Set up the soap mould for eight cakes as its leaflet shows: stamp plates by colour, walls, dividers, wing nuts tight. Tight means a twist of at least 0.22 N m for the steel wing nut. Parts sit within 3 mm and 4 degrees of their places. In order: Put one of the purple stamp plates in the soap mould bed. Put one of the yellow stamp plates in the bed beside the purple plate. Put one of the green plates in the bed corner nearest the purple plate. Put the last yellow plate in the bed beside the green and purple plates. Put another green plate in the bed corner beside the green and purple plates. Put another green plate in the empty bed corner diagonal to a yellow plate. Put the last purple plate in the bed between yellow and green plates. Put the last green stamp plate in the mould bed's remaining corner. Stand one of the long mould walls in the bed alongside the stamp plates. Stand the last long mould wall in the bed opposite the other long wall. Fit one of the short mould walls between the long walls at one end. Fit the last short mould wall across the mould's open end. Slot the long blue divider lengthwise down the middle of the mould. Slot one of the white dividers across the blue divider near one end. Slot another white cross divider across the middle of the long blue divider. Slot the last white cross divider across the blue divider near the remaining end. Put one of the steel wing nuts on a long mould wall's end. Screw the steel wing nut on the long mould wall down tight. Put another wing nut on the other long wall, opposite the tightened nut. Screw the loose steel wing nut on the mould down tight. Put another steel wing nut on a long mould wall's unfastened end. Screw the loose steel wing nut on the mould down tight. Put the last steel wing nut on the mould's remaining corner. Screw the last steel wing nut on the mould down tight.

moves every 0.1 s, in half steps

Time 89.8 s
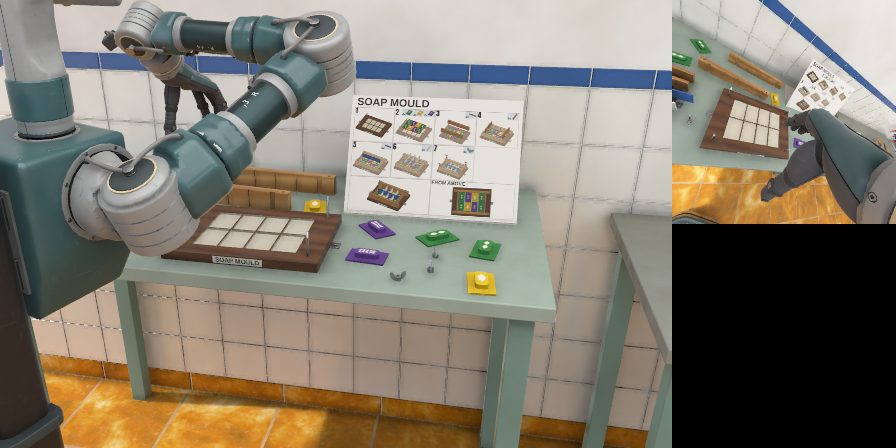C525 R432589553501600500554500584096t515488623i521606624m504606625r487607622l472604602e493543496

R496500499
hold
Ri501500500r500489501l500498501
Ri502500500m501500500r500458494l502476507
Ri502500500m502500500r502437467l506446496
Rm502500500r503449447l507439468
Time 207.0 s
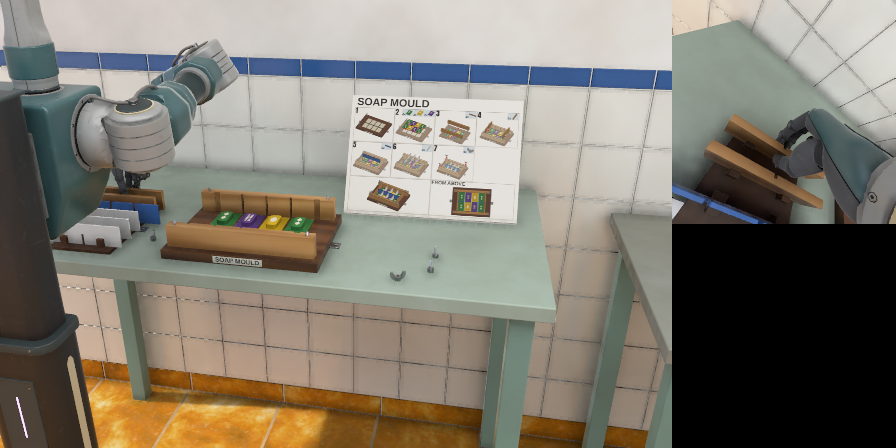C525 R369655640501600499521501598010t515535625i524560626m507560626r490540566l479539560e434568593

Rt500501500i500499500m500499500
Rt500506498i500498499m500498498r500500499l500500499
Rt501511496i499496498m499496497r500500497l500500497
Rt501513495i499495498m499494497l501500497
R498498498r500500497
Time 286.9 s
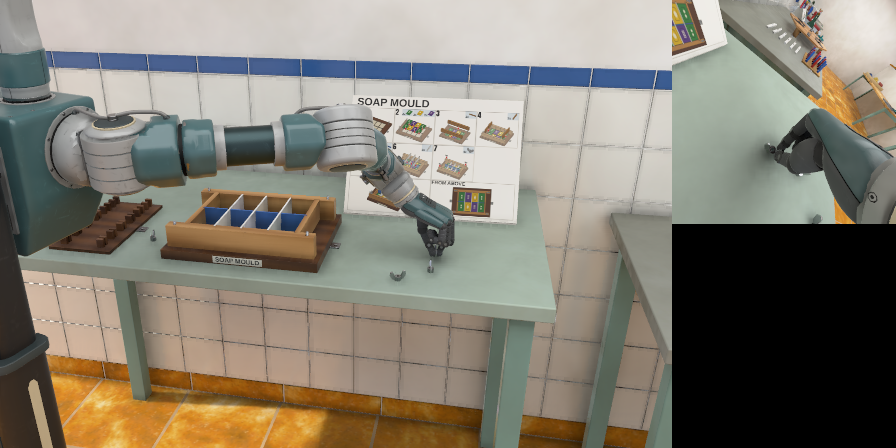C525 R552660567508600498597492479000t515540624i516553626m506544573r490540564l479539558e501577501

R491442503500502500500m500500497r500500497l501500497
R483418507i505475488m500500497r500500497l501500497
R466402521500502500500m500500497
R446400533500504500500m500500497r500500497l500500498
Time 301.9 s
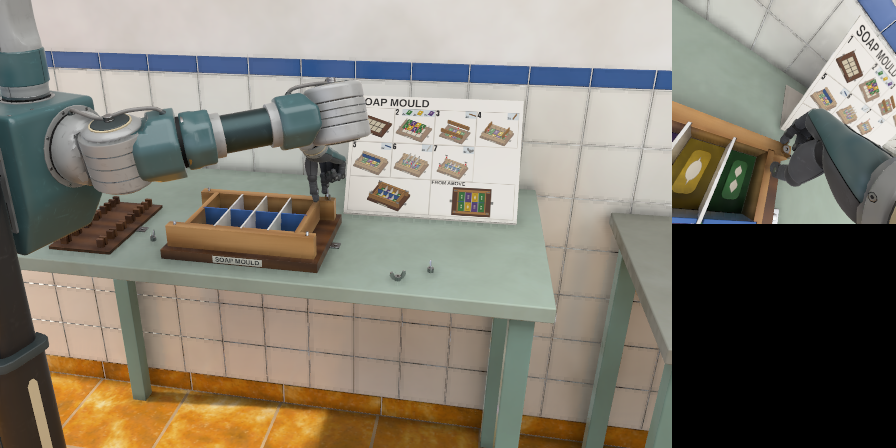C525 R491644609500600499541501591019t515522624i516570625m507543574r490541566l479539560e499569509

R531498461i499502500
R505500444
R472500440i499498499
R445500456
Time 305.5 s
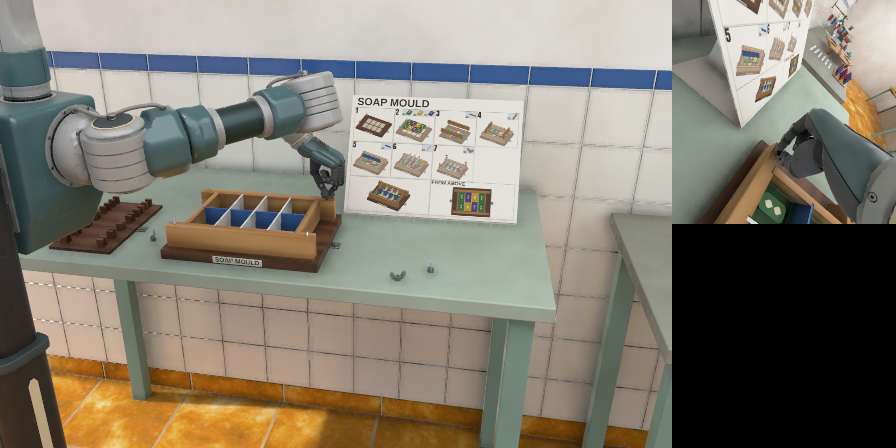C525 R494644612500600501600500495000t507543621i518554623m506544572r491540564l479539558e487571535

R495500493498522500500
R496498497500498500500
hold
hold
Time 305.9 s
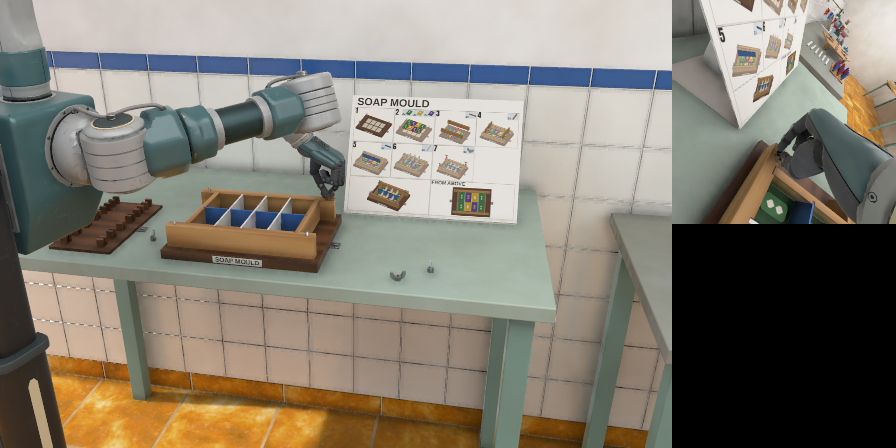C525 R494644612499600501600501493000t507542620i518554623m506544573r491540564l479539558e487571535

hold
hold
R496498497500478498500
R496498497500456498500i498508502
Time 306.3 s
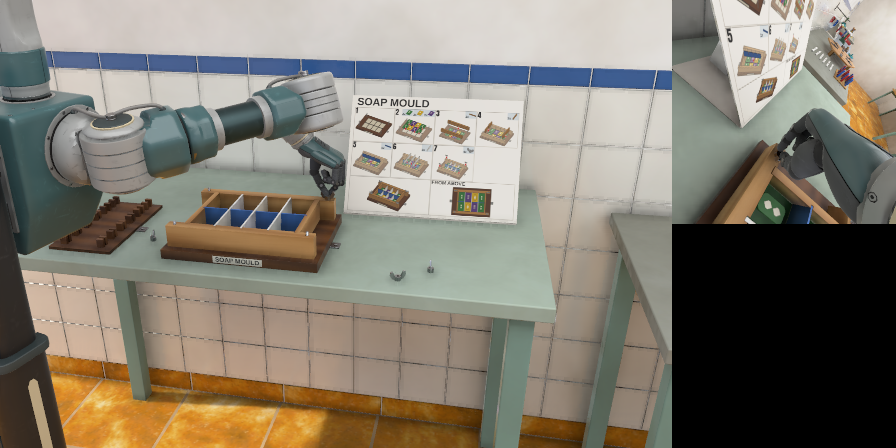C525 R494644612500600501600500504000t508542621i517554623m506544573r491540564l479539558e488571534

R496496497500444498500
R496496497500446500500
R494486499500464500500i499505501m500500501r500500501l500500501
R494474499t502492503
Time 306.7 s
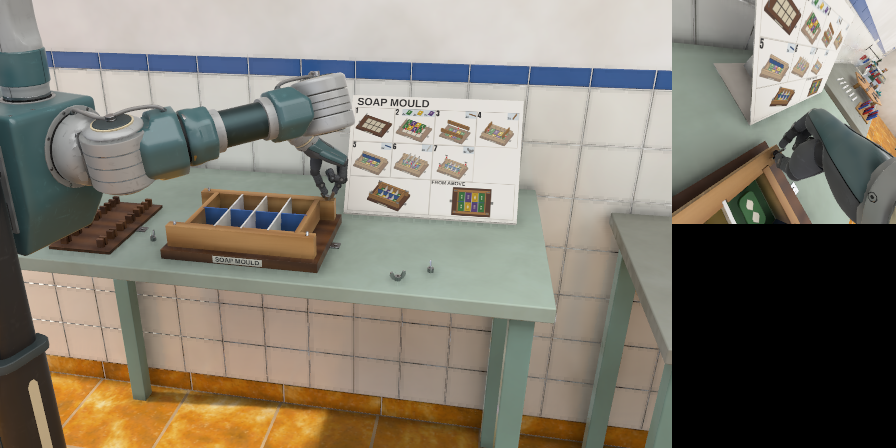C525 R495643611500600500594500533003t514535623i516561625m506544573r491540565l479539559e492569526

R504454490500500498500t501494502i499502501m500500501r500500502
R521444471500508498500t501497501
R549458441500516498500i500501500
R569484416500522498500
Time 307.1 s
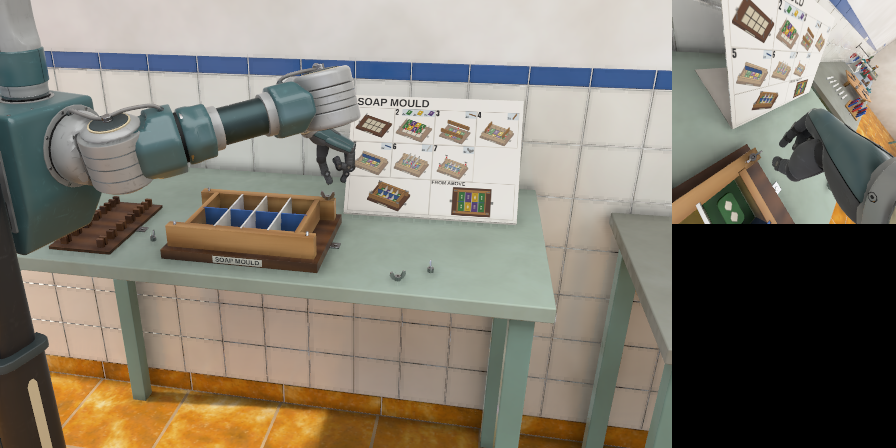C525 R501634604501600500597499526008t515531625i515563626m506544574r491540566l479539559e495565519

R579498406501524496500
R577500406501524496500
R577498408501524496500e519502424
R577498408499526496500
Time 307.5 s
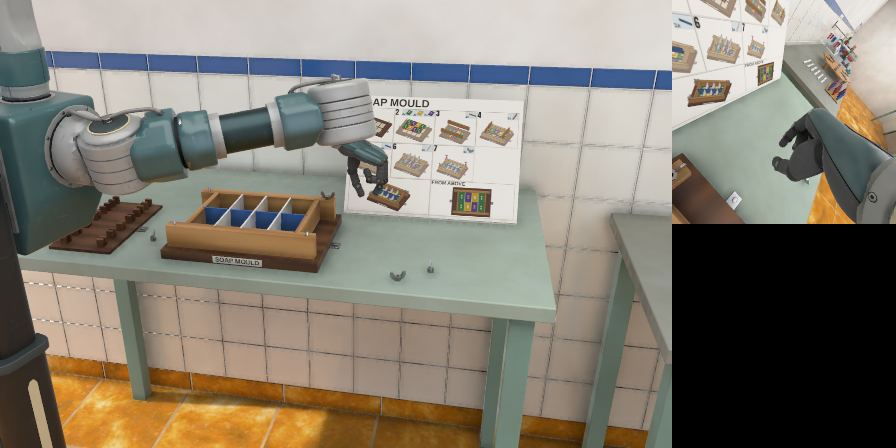C525 R519634584504600501600496509008t515530625i516563625m506544574r491540566l479539559e500566502

R577498406499526496500
R577500406499526496500
R579504406499524496500
R576514410499524496500
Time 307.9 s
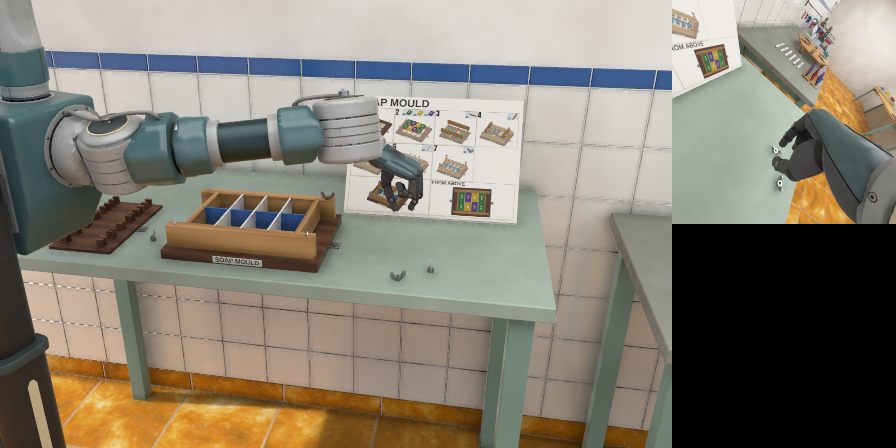C525 R536635564506600499599494490008t515530625i516563625m506544574r491540566l479539559e502569487

R569540418499522496500
R556566432499518496500
R536580455498512498500
R516576476500506498500e502518513
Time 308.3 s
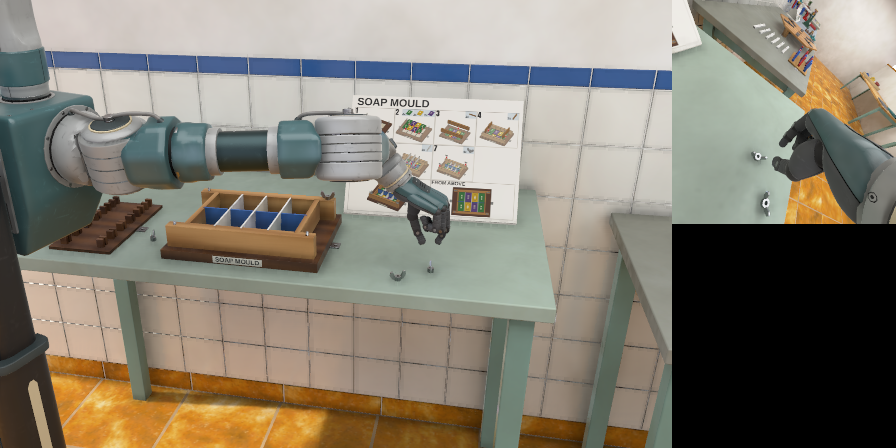C525 R546649551508600498597492479008t515530625i516563625m506544574r491540566l479539559e502574480

R504558490500502498500e501510516
R499536496
R498516498
hold
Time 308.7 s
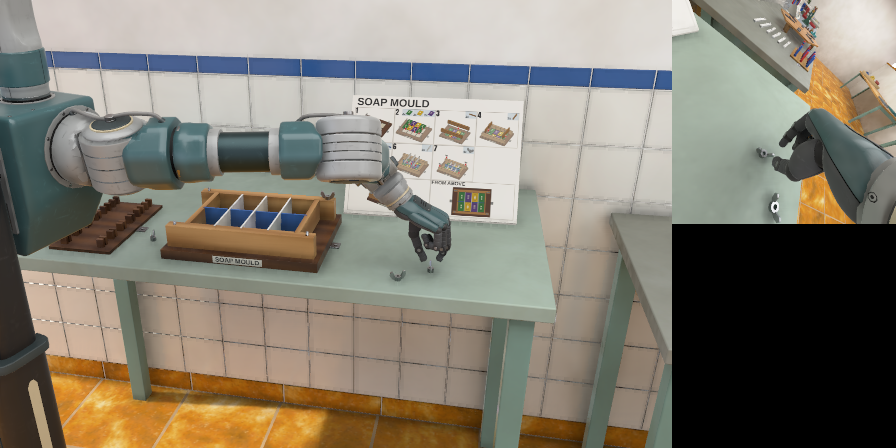C525 R547656551508600498597491478008t515530625i516563625m506544574r491540566l479539559e502575482

hold
R496498499
hold
hold
R498498502
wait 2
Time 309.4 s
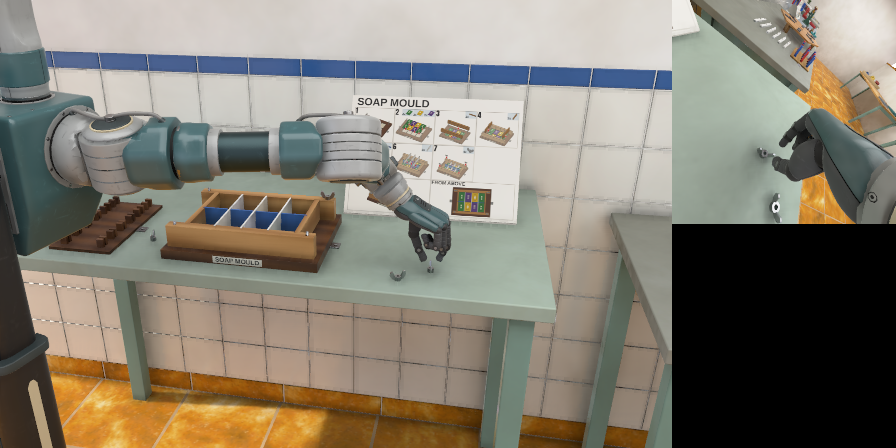C525 R547656551508600498597491479008t515530625i516563625m506544574r491540566l479539559e502575483

hold
R496510499
R498522500
R498528500
R498526498t500504500i500498500
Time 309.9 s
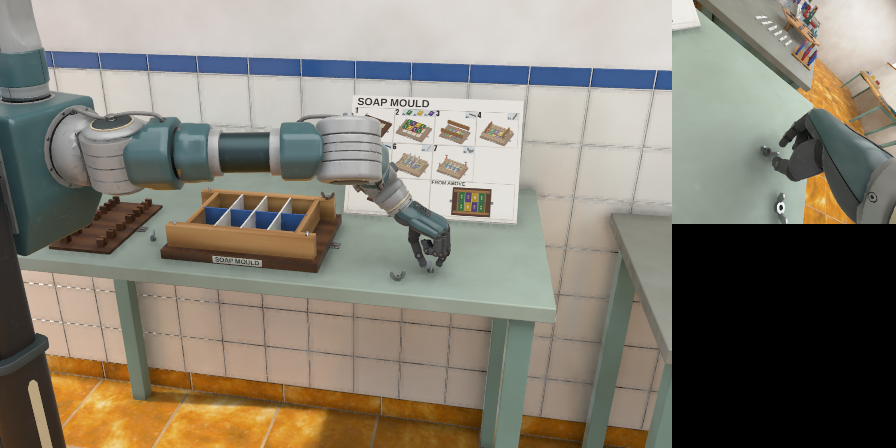C525 R547660551508600498597491479008t515530625i516563625m506544574r491540566l479539559e502576484

R498516498t500506500i500496500
Rt500506500i500496500
R496498499t500506500i500495500
Rt500505500i500495500
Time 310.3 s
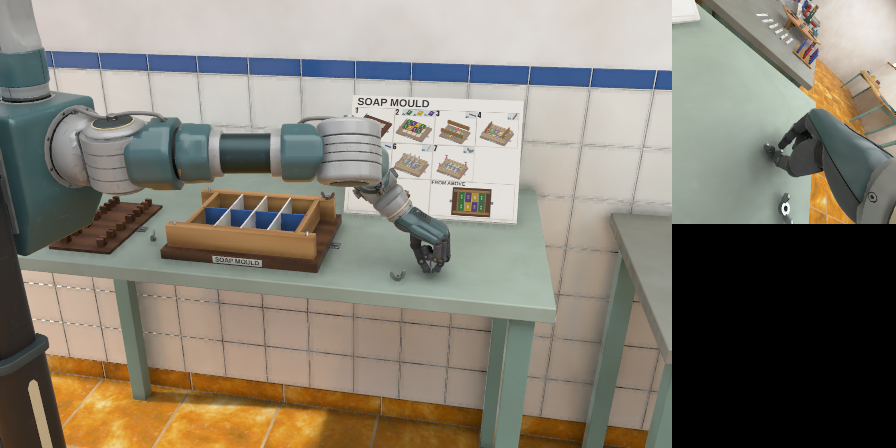C525 R547662551508600498597491479000t515537625i516558625m506544574r491540566l479539559e502577485

Rt500505500i501495500
Rt500505500i501495500
Rt501506498i501495498
Rt501515494i502486494m500500498r499500498l500500499
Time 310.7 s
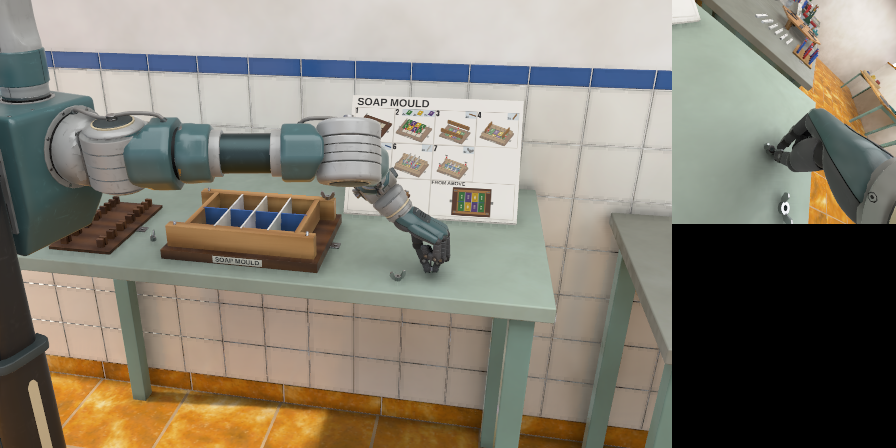C525 R547662551508600498597491479000t515540625i516555626m506544574r491540566l479539559e502577485

Rt503523489i504478489m500500497r500500497l501500497
R498496500t503525488i505476488m500500497
R496484499i505476488m500500497r500500497
R496468499500502500500m500500497r500500497l500500498
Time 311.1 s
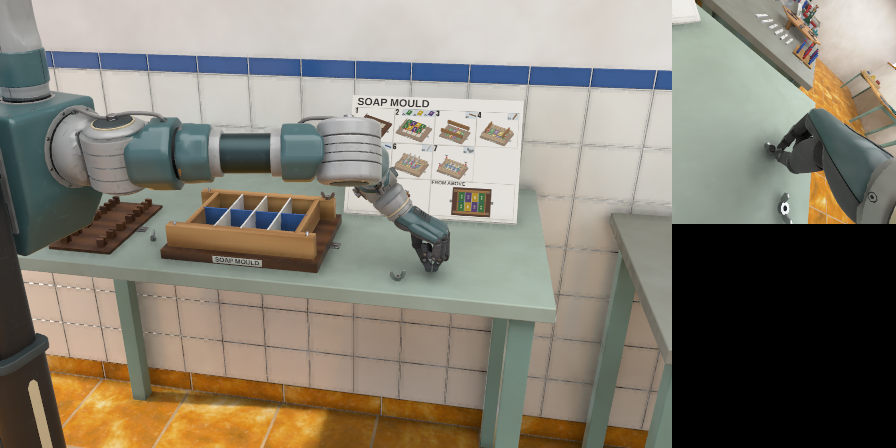C525 R547661551508600498597491479000t515542624i516554625m506544571r491540563l479539556e502577484

R492442499500504500500m500500497l500500498
R484420501500508500500m500500497r500500497l500500498
R463404504500518500500m500500497r500500497l500501498
R440402508500530500500
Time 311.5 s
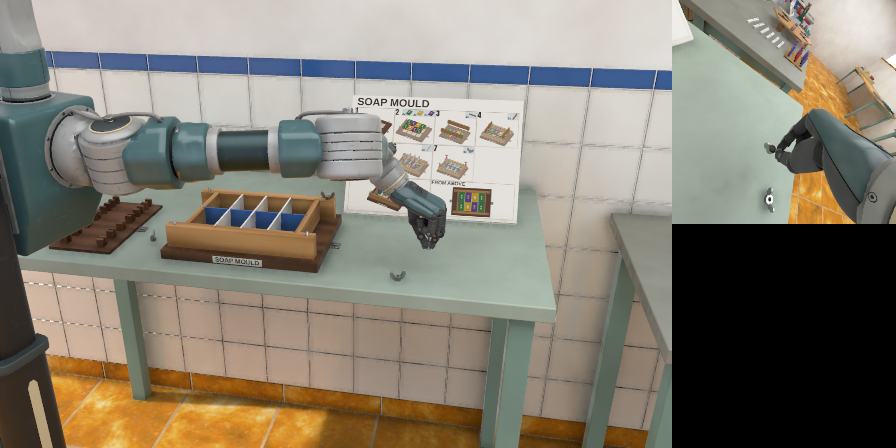C525 R544646551508600498596491472000t515542624i516554625m506544567r491540560l479540554e502573481

R412418513500544500500m500500497r500501498l500501498e498468536
R391442518498554502500
R379466520498560502500
R375486519498564502500t504524489m500501498r499501499l500501499e491486586
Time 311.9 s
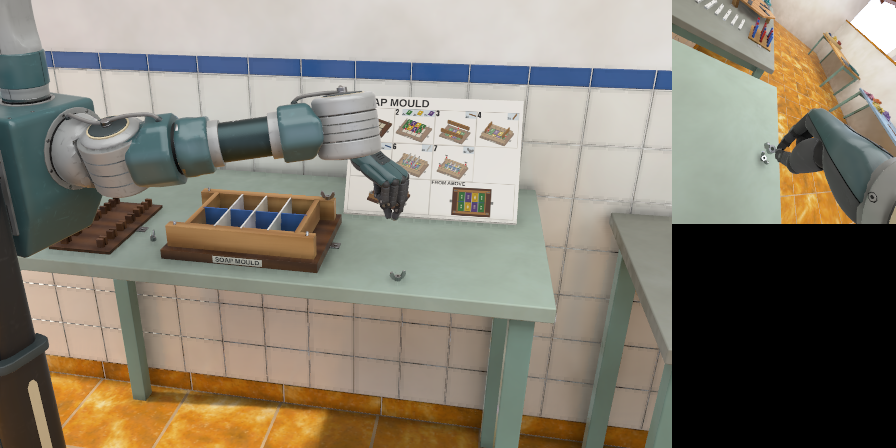C525 R523633555507600495579491440000t515542624i516554625m506544564r491541558l479541552e502568492

R373498517498566502500e482466592
R373500519498566502500e474454591
R375498519500566502500r500501499e471462584
R377500518500564502500e471472574
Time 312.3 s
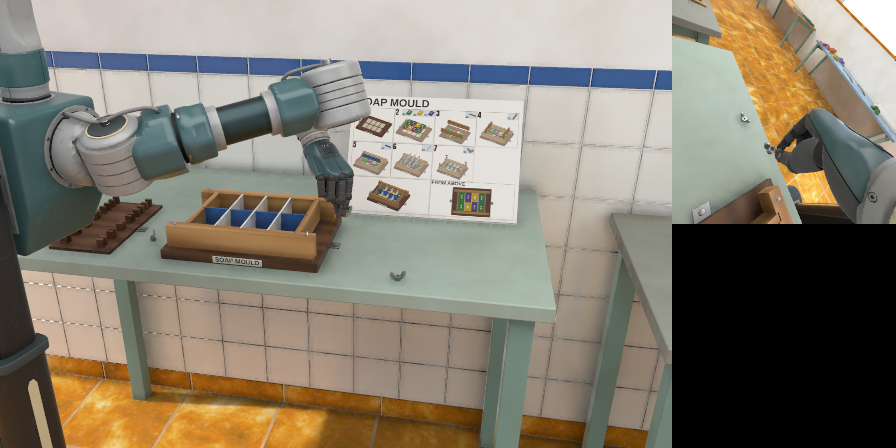C525 R498632559505600492544491411000t515542624i516554625m506545563r490542557l478542551e497560510

R394514514498556502500
R417528510498544502500
R452536506500526502500
R479532503
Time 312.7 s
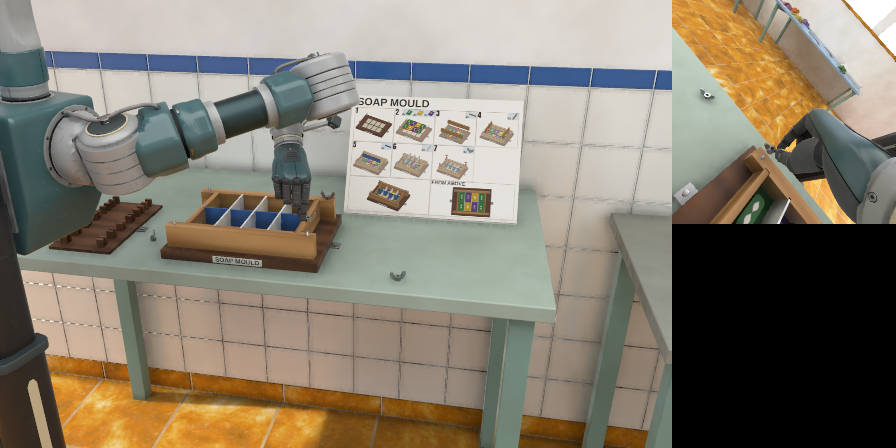C525 R481637561502599490515490402000t515542624i516554625m506545563r490542556l478542551e494561519

R494518499
R496506499500502500500
hold
hold
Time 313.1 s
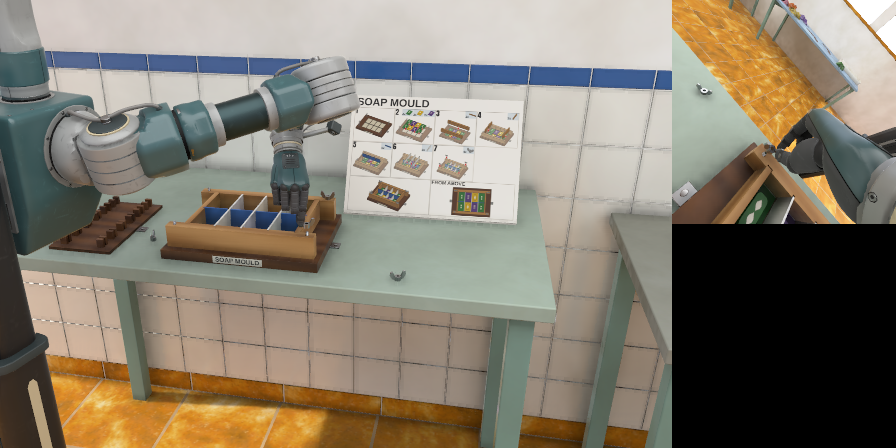C525 R480639561502599490513490401000t515542624i516554625m506545563r490542556l478542551e494562520

hold
R498504500502498500500
R498508502
R498510502
R498510502
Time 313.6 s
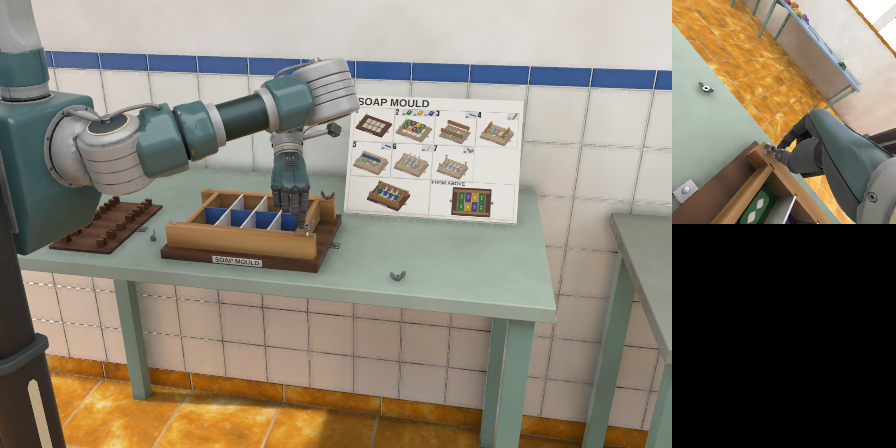C525 R480641562502600491514491401000t515542624i516554625m506545563r490542556l478542551e494563521

R498510500
R498510498
R498508498
R496506499
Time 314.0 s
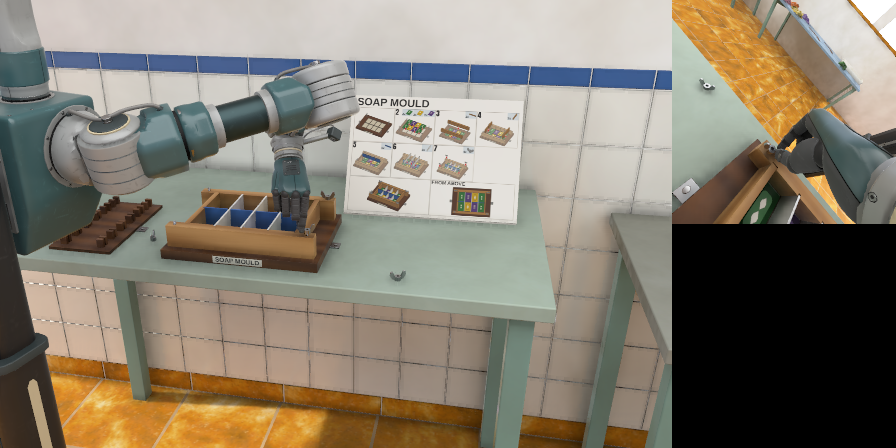C525 R481643562502600491514491401000t515542624i516554625m506545563r490542556l478542551e494564521

R496506499
R498498500
hold
hold
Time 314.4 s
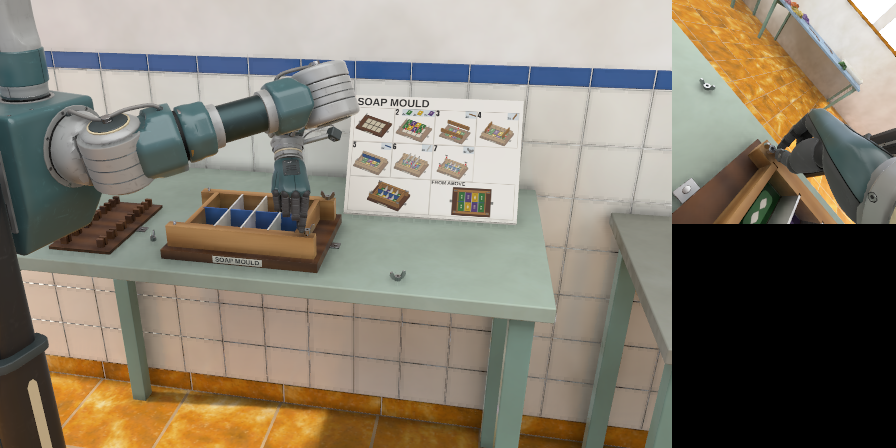C525 R481643562502600491514491401000t515542624i516554625m506545563r490542556l478542551e494564521

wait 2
Rt505524489r500501499
hold
R496500499500508498500
R498502502500524498500
R497502504500536500500
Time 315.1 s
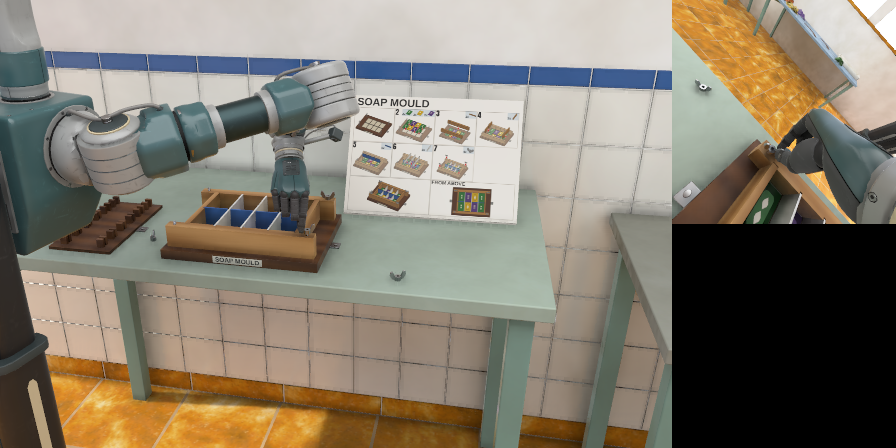C525 R481643562502600491506491401000t515542624i516554625m506545563r490543556l478542551e494565521

R497502504502538500500
R497500504502528500500
R498494502500514500500
hold
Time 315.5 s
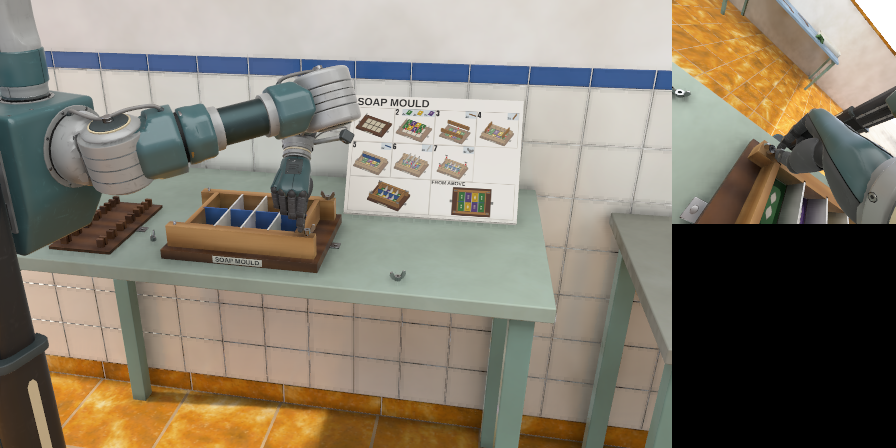C525 R481643562500600491487491401000t515542624i516554625m506545563r490543556l478542551e494566520

R496494499
hold
hold
R496498499
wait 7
R498496500t505522491i504478490
R498494500t502510496i502490496
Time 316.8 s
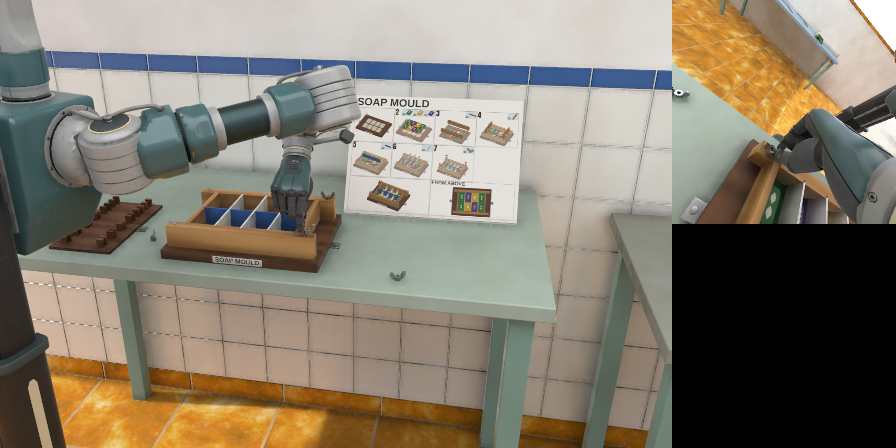C525 R480643562500600491487491401000t515542624i516554625m506545563r490543556l478542551e494566520

R498494500502500500500t500499500i500501500
R498496502
R498496502504500501500t500498500i499501500
R498498502t500498500i500501499
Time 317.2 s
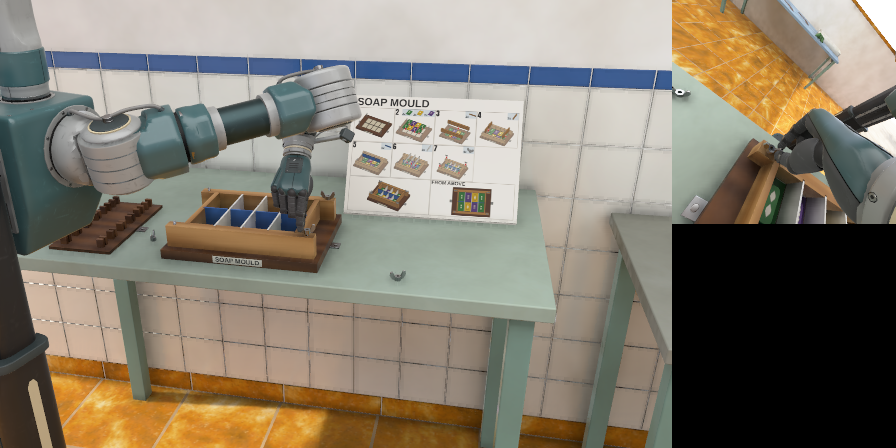C525 R480643563500600492487492401000t515540624i516558626m506545563r490543556l478542551e495566520

R498500502504500499500t500496500i500502499
R499500504506500499500t500489500i499509499m500498504r500498504l501498502
R499500504506500499500t500484500i499516499m500499504r500499504l501497503
R499500504506500501500i499515499m500500506r500498507l500498505
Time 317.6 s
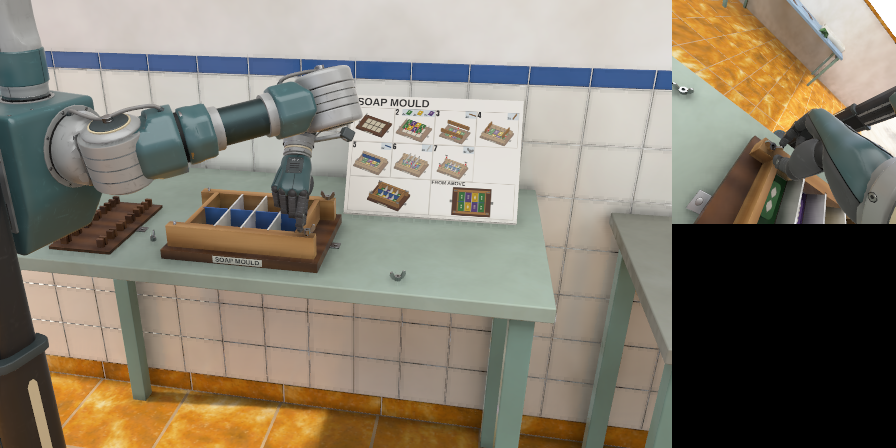C525 R481643564500600496487496401010t515530624i515567625m506544566r490541559l479540553e495566519

R497500504506500501500i500506500m500500503
R497498508506498499500i500499501m500500506r500500504l500500503
R490498525504488499500m500499505r500500502
R484500544502476500500m500500505r500500502l501500502
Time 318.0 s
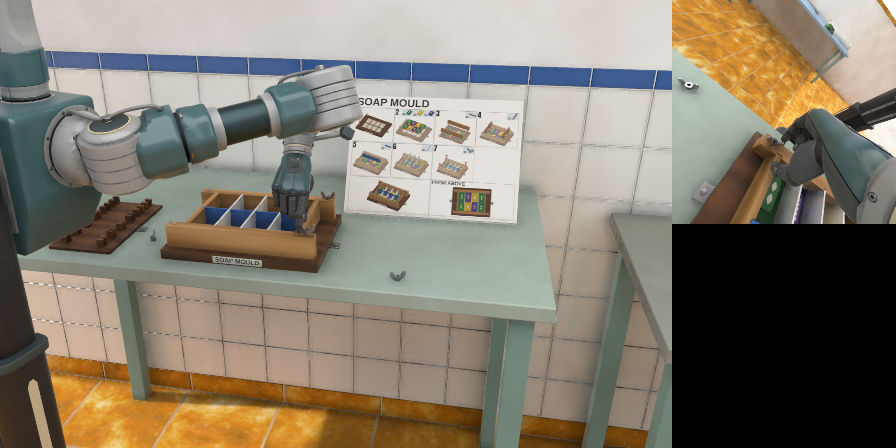C525 R481643566500600500490500400020t515523624i515573625m506544572r490541564l478539557e495565519

R498500559500476500500i500498500m500500502
R521500556500480498500r500500502l500500502
R546498514500484498500i500495499
R555500465500484500500i500498500l500500501
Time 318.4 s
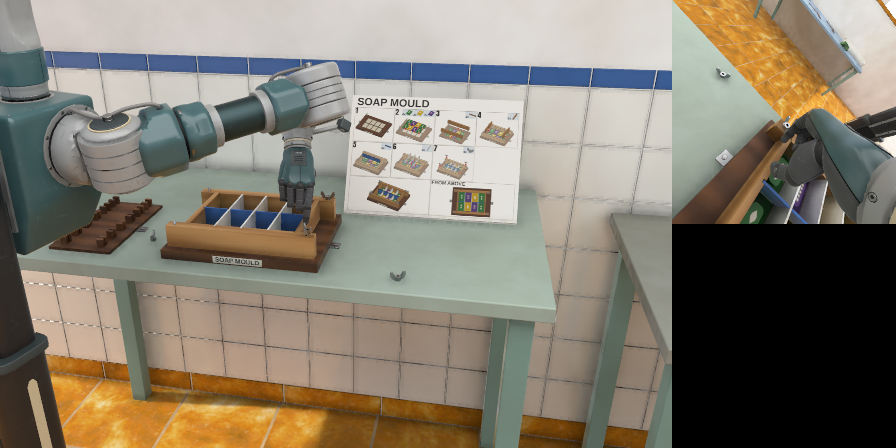C525 R484643576500600499506499400020t515522624i515571625m506544574r490541566l478539559e491566527

R525498437502484500500i500499500
R482498440502484498500i500501500
R452498459500484498500e508490479
R446500483498484500500e498490502
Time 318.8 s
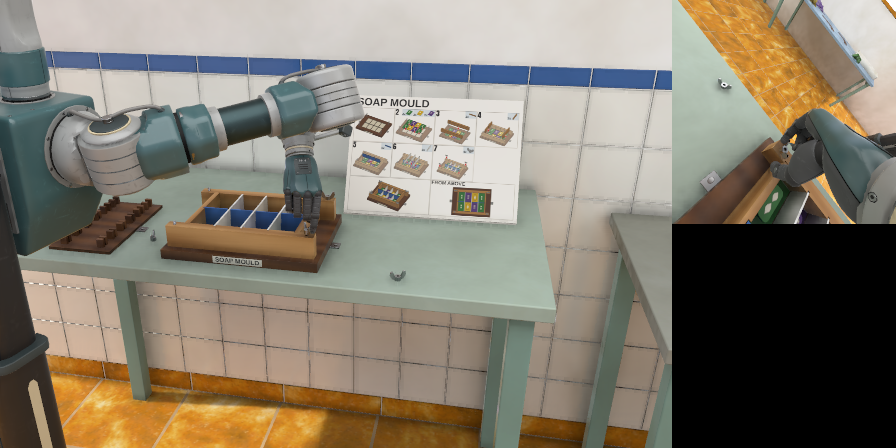C525 R485643565500600501517501401019t515522624i516570625m507544574r490541566l479539560e495564517

R449500512498484500500
R457500537500484500500
R478498559500484500500
R503498563500486500500i500496500
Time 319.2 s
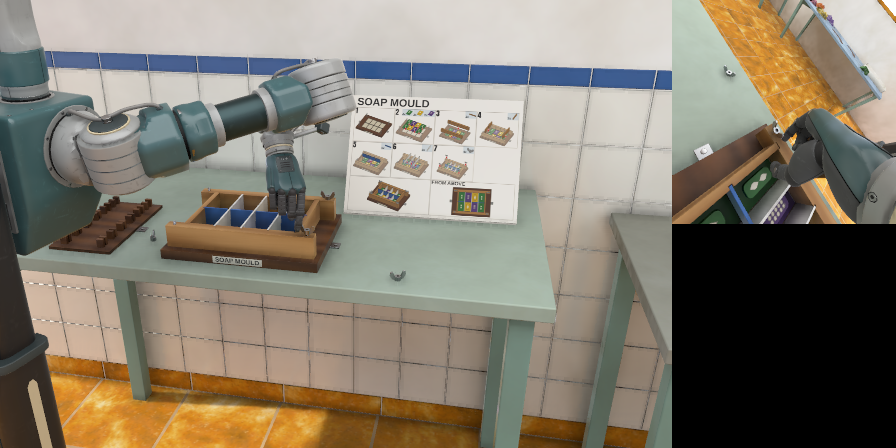C525 R477643571500600500529500404022t515522624i514575625m507544574r490541566l479539560e492564525

R542498529500486500500i500495500
R564500483500484500500i500498500
R542498446502484500500
R499498437502484498500
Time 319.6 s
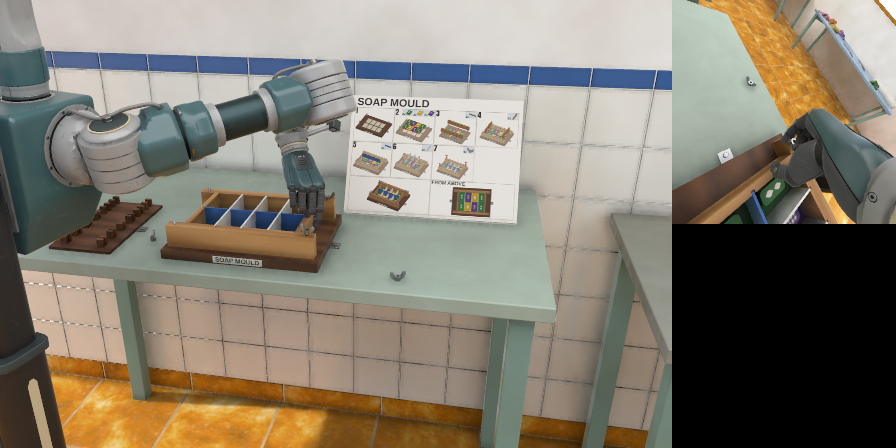C525 R486643571499600500539500408020t515522624i515571625m507544574r490541566l479539560e494564521

R466498448500484498500e511488469
R452500470498484500500i500501500
R447500499498484500500
R449500524500484500500
